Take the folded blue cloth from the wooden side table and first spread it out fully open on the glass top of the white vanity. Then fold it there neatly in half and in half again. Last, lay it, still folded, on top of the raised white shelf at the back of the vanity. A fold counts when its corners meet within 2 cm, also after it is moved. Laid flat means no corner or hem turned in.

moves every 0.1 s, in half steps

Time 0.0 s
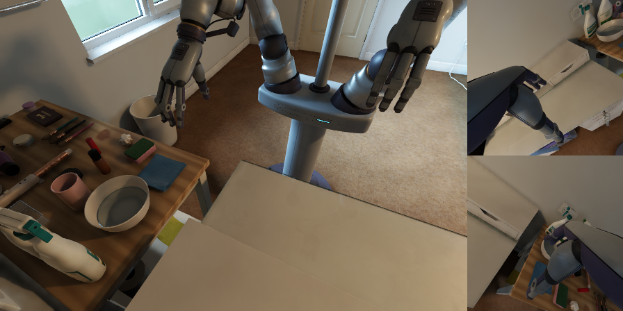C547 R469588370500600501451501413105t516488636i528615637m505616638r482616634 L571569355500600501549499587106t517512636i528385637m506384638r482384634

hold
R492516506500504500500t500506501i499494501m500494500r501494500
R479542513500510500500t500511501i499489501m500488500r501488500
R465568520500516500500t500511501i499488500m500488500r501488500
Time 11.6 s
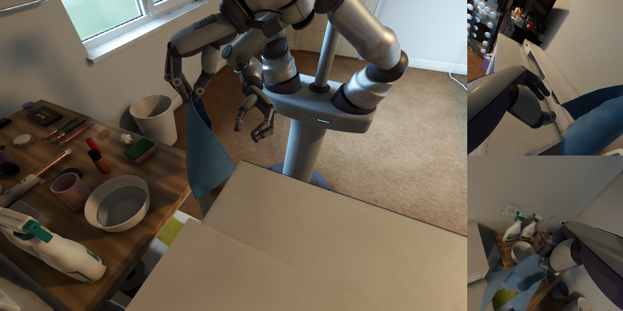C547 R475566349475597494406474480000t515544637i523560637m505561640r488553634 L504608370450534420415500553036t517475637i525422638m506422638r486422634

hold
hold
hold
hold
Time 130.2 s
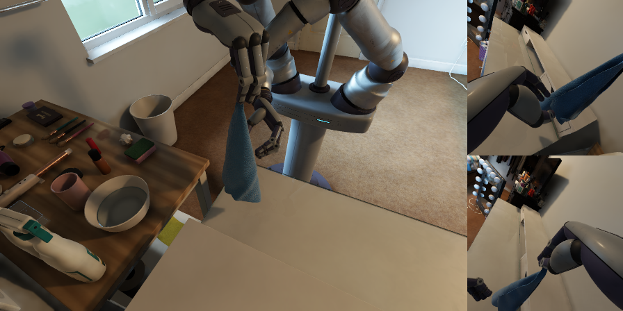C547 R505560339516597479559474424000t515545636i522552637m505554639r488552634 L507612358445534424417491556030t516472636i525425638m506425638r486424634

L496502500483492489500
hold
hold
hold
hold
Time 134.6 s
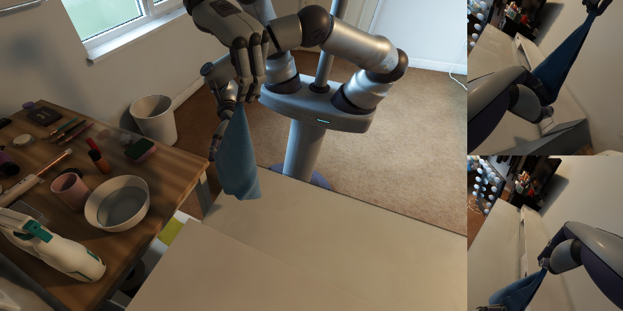C547 R505560339516597479559474424000t515545636i522552637m505554639r488552634 L485612347449531420415500553009t517463636i524436638m505440638r487436633

Li500504500m500505500r500504500
Lt500496500i500504500m500505500r500504500
Lt499496500i500504500m500505500r500504500
Lt499496500i500504500r500505500
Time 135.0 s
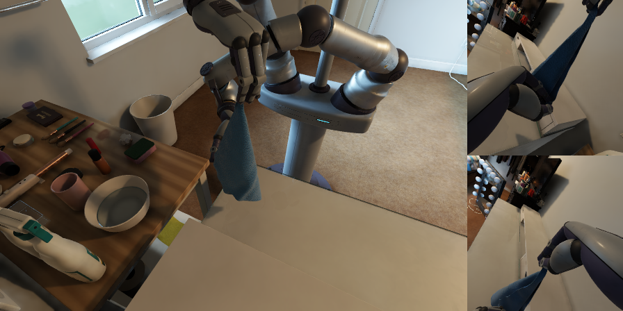C547 R505560339516597479559474424000t515545636i522552637m506554639r488552634 L485612347449531420415500553000t517459637i523441638m506446638r488441634

Lt500495500i500505500r500505500
Lt500494500i500505499r500505500
Lt500493500i500505499
Lt501490497i499506498m500505498
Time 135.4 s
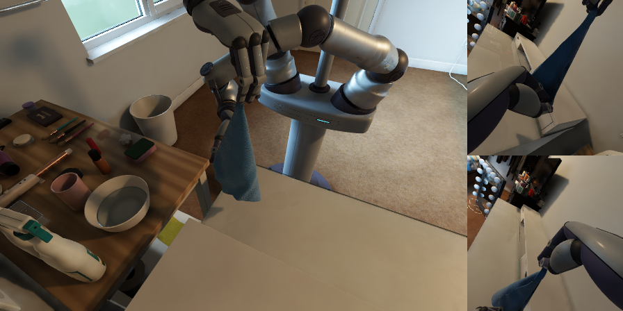C547 R505560339516597479559474424000t515545636i522552637m506554639r488552634 L485612347449531420415500553000t516458638i523443639m505446639r488447634

Lt502478491i499514495m500508496
Lt504468485i498521491m500511494
Lt504466485m500510494
Lt504467485
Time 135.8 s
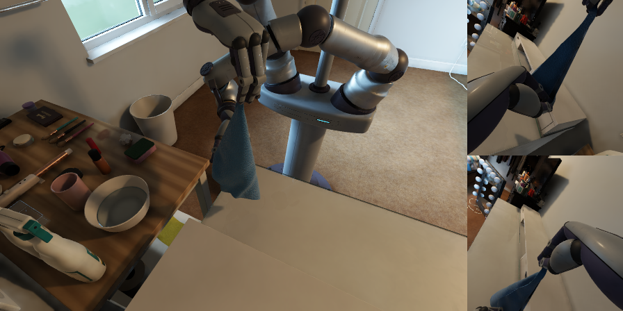C547 R505560339516597479559474424000t515545636i522552637m505554639r488552634 L485612347449531420415499553000t516456637i523445638m505448638r488448634

hold
hold
hold
hold
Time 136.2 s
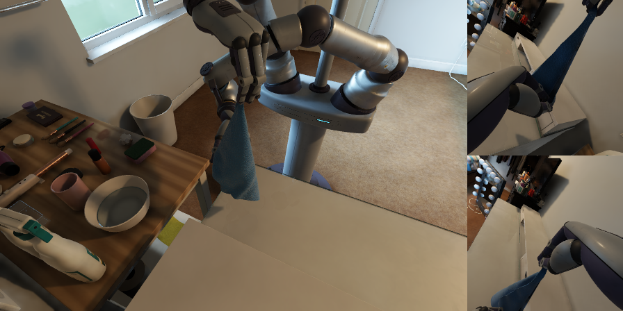C547 R505560339516597479559474424000t515545636i522552637m505554639r488552634 L485612347449531420415499553000t516456637i523445638m506448638r488448634

hold
hold
hold
hold
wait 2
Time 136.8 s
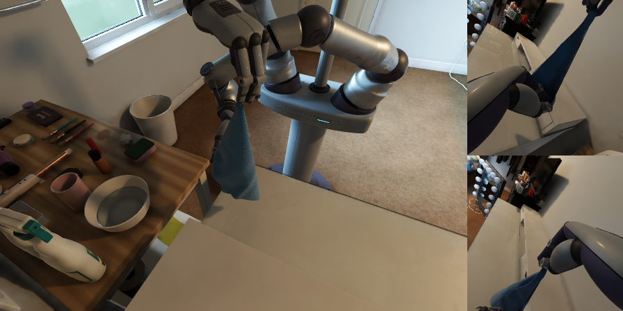C547 R505560339516597479559474424000t515545636i522552637m506554639r488552634 L485612347449531420415499553000t516456637i523445638m505448638r488448634

hold
hold
R496504500503506488500 L500500508498502498500
R494506498503514476500 L501500514498506494500
R492508498502518468500 L505500518495520490500
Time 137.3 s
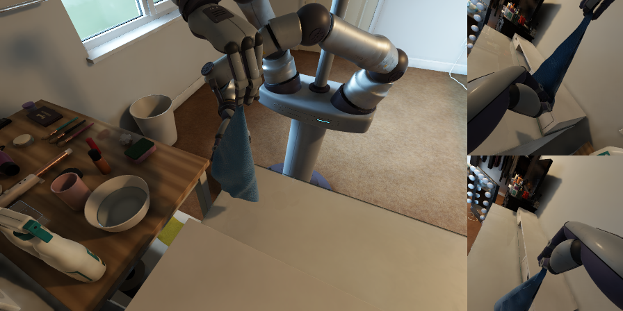C547 R505561339526594479550469420000t515545636i522552637m505554639r488552634 L485612349447532421418503557000t516456637i523445638m506448638r488448634

R492508498502520466500 L509500520491534486500
R490512497504524464500 L511500525491542484500
R492512496506526462500 L513498525493546486500
R490514495506526460500 L517498525495550488500
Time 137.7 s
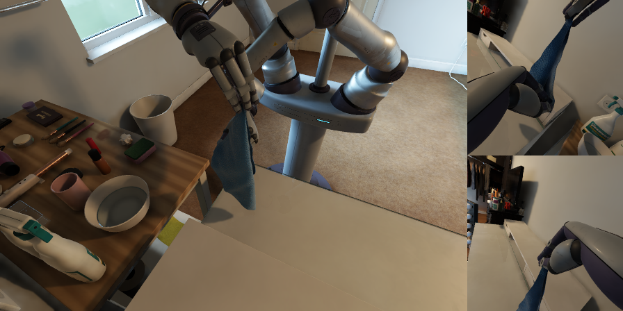C547 R504563338547585476525461411000t515545636i522552637m505554639r488552634 L486612355427534441442515580000t516456637i523445638m506448638r488448634

R490514497506528458500 L521496525499550488500
R490510497508532456500 L527490527504550492500
R490506497508532454500 L531484526508548494500
R490500497506534454500 L537480524510546497500
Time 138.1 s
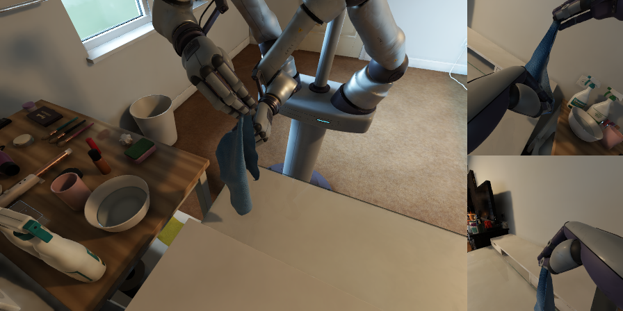C547 R502564337566567467490464407000t515545636i522552637m506553639r488552634 L491610362412540472476514596000t516456637i523445638m505448638r488448634

R490498497506536454500 L543474522512546499500
R492496498508536454500 L551472519514542501500
R490498495510536454500 L555472515516540501500
R492498496510538454500 L560472507516536499500
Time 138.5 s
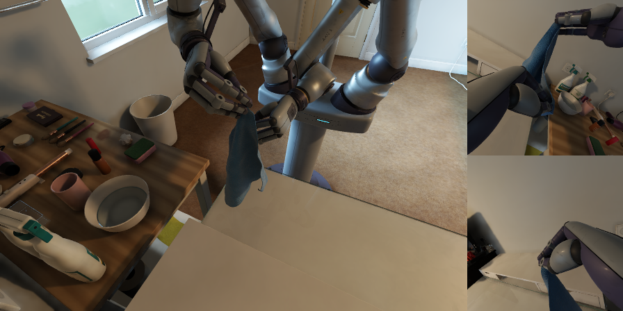C547 R501562335574546451455480413000t516545636i522552637m505553639r488552634 L502604368409540505507502600000t516456637i523445638m506448638r488448634

R494502496510538452500 L564472499514532499500
R494502498510538452500 L571470490512528499500
R492504496510538454500 L571472482510524497500
R494504494510538456500 L572474472506518494500
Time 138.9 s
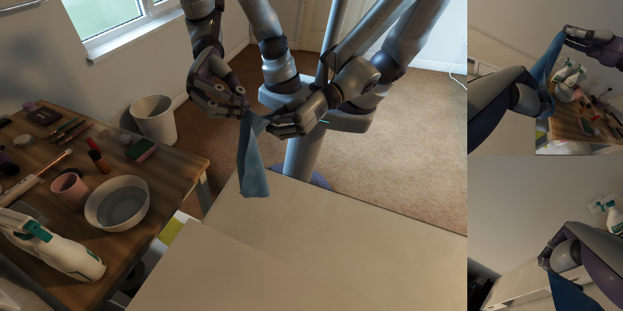C547 R499562333569524432429508430000t516545636i522553637m505553639r488552634 L517598366412541526526493596000t516456637i523445638m505448638r488448634

R494508492510540456500 L572476460504514492500
R494508494510540456500 L569476447499510488500
R492512492510538456500 L565476437495508486500
R495514490510538458500 L558476427489506483500
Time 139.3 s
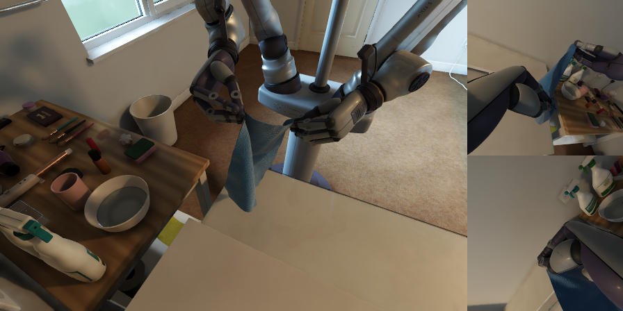C547 R496564331551510415419538456000t516545636i522553637m505552639r488552634 L533593354419548532532492594000t516456637i523445638m506448638r488448634

R495516490510538458500 L548478416485504481500
R495516490510538460500 L539480410481500477500
R493518488510538460500 L529482403479500475500
R493520488510538460500 L517482397477500473500
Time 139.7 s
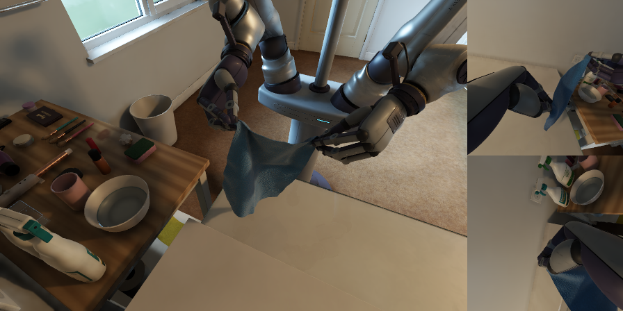C547 R494567328526505404426565483000t516545636i522553637m505552638r488552634 L541589333429566525533499595000t516456637i523445638m506448638r488448634

R493524486510538460500 L507484392473498471500
R493522486508536462500 L491484393469496470500
R493524484508536462500 L481486393469496470500
R491526484508536462500 L469488398469496472500
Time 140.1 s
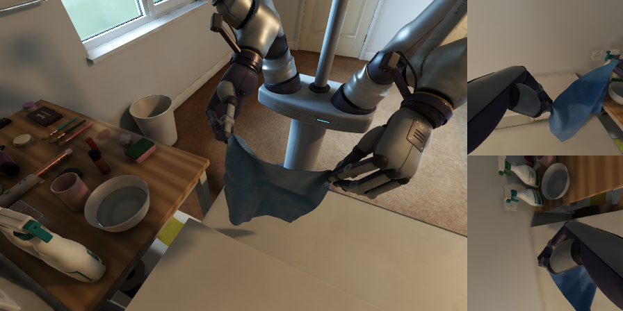C547 R491572325500508400447584507000t516545636i522553637m506552638r488552634 L540588309446584507531512594000t516456637i523445638m505448638r488448634

R491526484508536462500 L463486404467496472500
R491526484506534464500 L469488438467498474500
R491526482506534464500 L480490465469500474500
R491526484504532466500 L485496483471500477500
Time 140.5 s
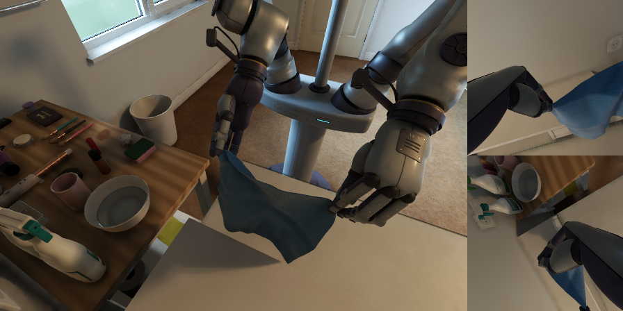C547 R488579321477516404475594522000t516545636i522553637m505552638r488552634 L536587297464593487534526590000t516456637i523445638m506449638r488448634

R489526483504532468500 L485496487473500479500
R491524484504530470500 L489500489475500481500
R489524485504526470500 L487502489475502483500
R491526488501524472500 L486506491477502485500
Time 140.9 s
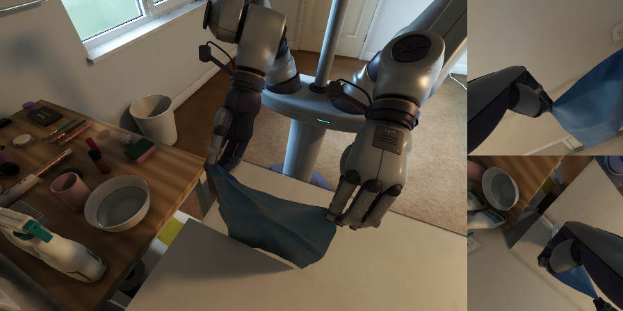C547 R485584318462526411503596527000t516545636i522553637m506552638r488552634 L534587293478593470539537584000t516456637i523446638m506449637r488448634

R493528488501522476500 L488512491481502487500
R496518492503512486500
R498506498500504496500
R500500500 L500500500498500500500
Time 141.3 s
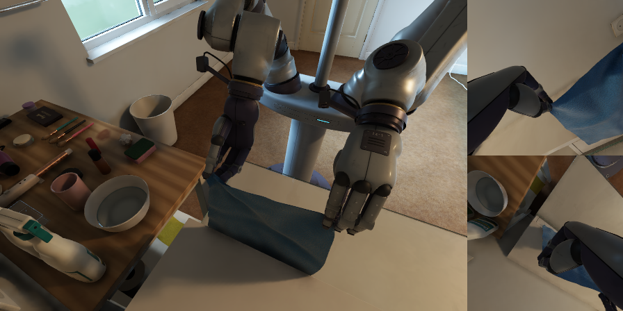C547 R484588317457531415514595527000t516545636i522553637m505552638r488552634 L533589292481591464541541582000t516456637i523446638m505449637r488448634

hold
hold
hold
hold
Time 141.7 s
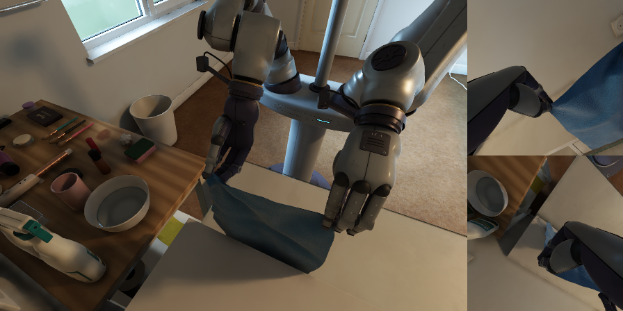C547 R484588317457530415514595527000t516545636i522553637m505552638r488552634 L533589292482591463541541581000t516456637i523446638m505449637r488448634

hold
hold
hold
hold
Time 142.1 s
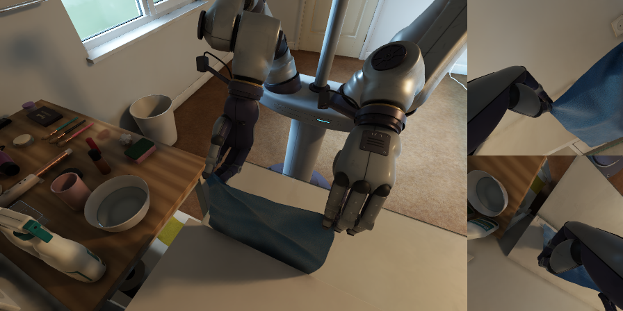C547 R484588317457530415513595527000t516545636i522553637m506552638r488552634 L533589292482591463541541581000t516456637i523446638m506449637r488448634

hold
hold
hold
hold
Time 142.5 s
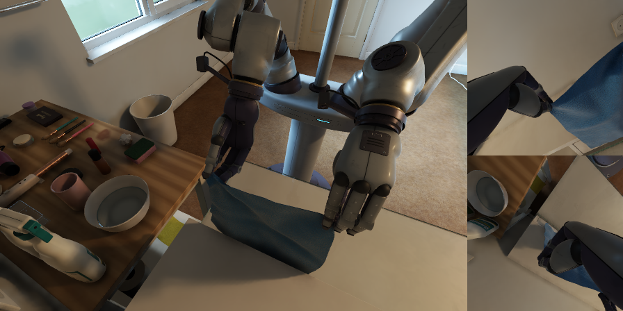C547 R484588317457530415513595527000t516545636i522553637m506552638r488552634 L533589292482591463541541581000t516456637i523446638m505449637r488448634

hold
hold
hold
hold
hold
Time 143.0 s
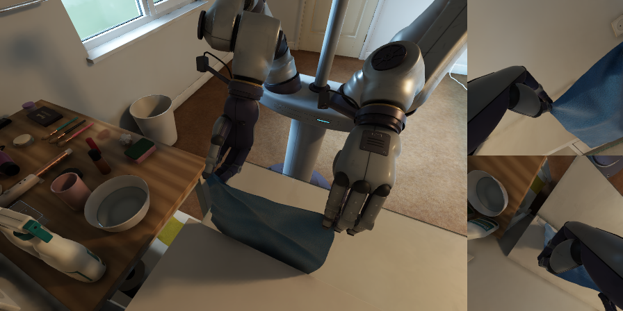C547 R484588317457530415513595527000t516545636i522553637m505552638r488552634 L533589292482591463541541581000t516456637i523446638m505449637r488448634

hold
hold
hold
R513496525506500496500 L513498525506500496500
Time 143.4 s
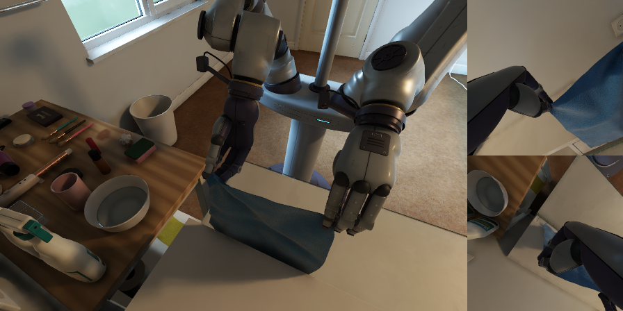C547 R484588317457530415513595527000t516545636i522553637m505552638r488552634 L533589292482591463541541581000t516456637i523446638m506449637r488448634

R525494551512502495500 L527496551512500495500
R538490572516504493500 L538492574514500493500
R544494582520504491500 L542496582518500491500
R546490588522502491500 L544494588518500491500
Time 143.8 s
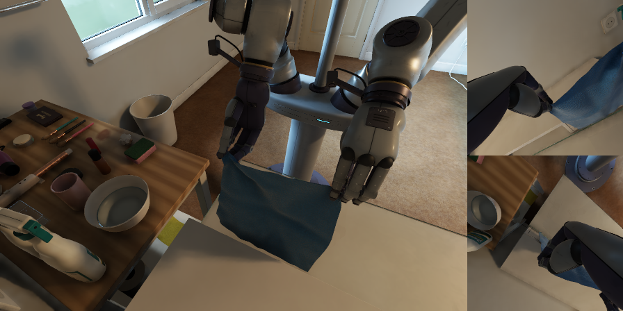C547 R492587332457542420519591538000t516545636i522553637m505552638r488552634 L540588307486595473543530585000t516456637i523445638m505449637r488448634

R544494588522502491500 L546498588519500489500
R544496588520504491500 L544500588519500489500
R543498590518504491500 L543500590518500491500
R542500586518504493500 L542502588516500491500
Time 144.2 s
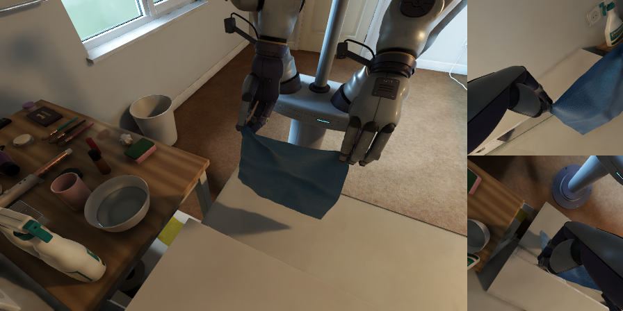C547 R501586352459556428525583550000t516545636i522553637m505552638r488552634 L550587327492599486545516588000t516455637i523445638m505449638r488448634

R540502586518504493500 L540504586514498491500
R538502588516504493500 L538506588514500491500
R538502588516502495500 L538506588514500493500
R538502586516502495500 L538506586514500493500
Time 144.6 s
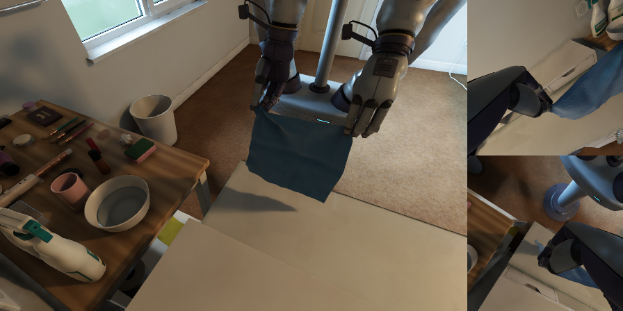C547 R510587371459566436529575559000t516545636i522553637m505552638r488552634 L559588346497600495545505589000t516455637i523445638m505448638r488448634

R538504584516504495500 L536506586516500493500
R534512576516504495500 L532514580514500493500
R527522561516502493500 L529522566512500493500
R516530537512500493500 L518530541510500495500
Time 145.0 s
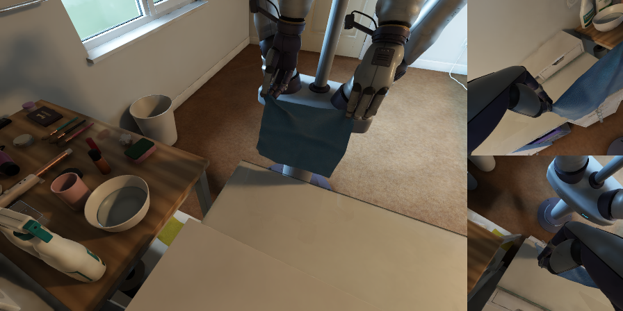C547 R517590388461574445533567566000t516545636i522553637m505552638r488552634 L566591364502600505545495589000t516455637i523445638m506448638r488448634

R507536514510500495500 L507536516506500496500
R502536500510500497500 L500538502504500498500
R498536498508500496500 L498538498504500498500
R493538488506500496500 L493538490
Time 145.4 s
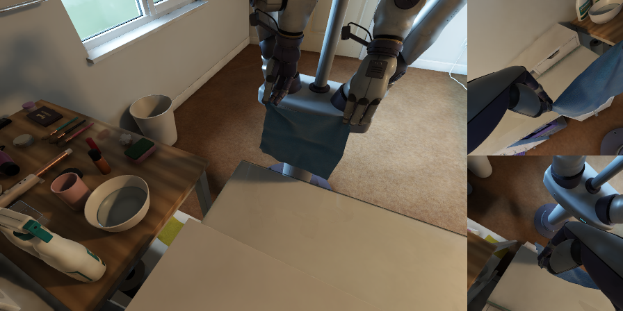C547 R518598390463579450535561571000t516545636i522553637m505552638r488552634 L567599366504600509545490589000t516455637i523445638m506448638r488448634

R487538475506500496500 L489536477
R480532459 L482532461
R473526449 L475528449
R469530442 L471530440500500500500
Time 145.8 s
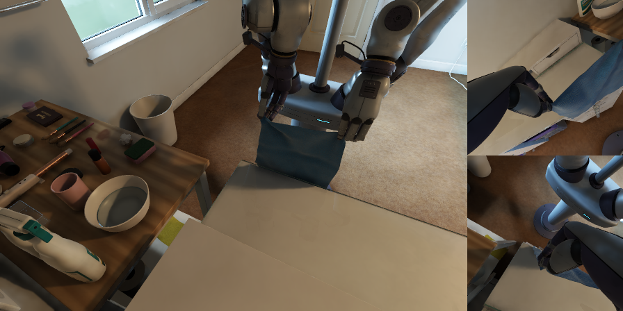C547 R514605382465581453536558573000t516545636i522553637m506552638r488552634 L563606358504599509545490589000t516455637i523445638m505448638r488448634

R467536442 L471534440
R467542440 L469542438
R467548438 L469550436
R467554438 L469554436498500502500
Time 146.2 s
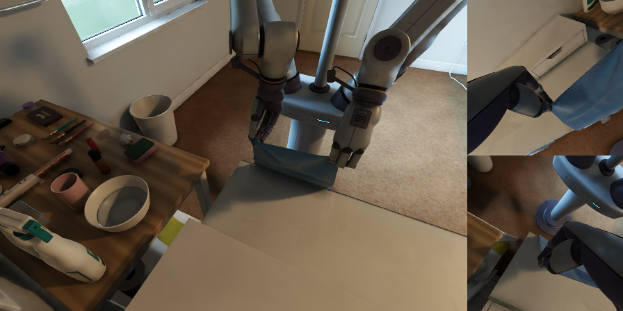C547 R507614369465581453536558573000t516545636i522553637m505552638r488552634 L557616345505599510545489589000t516455637i523445638m505448638r488448634

R467556440 L469554438496500502500
R469556442 L471554440
R469558444 L473556441
R473558449 L475558447496500502500
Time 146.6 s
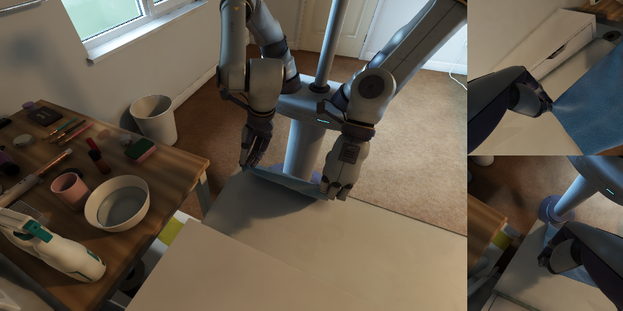C547 R500627356465581453537558573000t516545636i522553637m506552638r488552634 L550628332504600509545490589000t516455637i523445638m506448638r488448634

R474560453 L476560451494500504500
R478562457 L478560455494500504500
R478564459 L478562457496500504500
R478560459 L478560459494500504500
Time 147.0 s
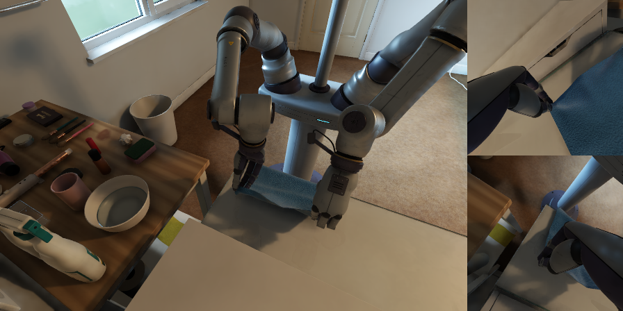C547 R495641346465581453537558573000t516545636i522553637m506552638r488552634 L545642322503600505545494589000t516455637i523445638m505448638r488448634

R480556461 L480556461494500504500
R482546467 L484546465494500504500
R485532475 L489530473494500504500
R491516486 L495516484
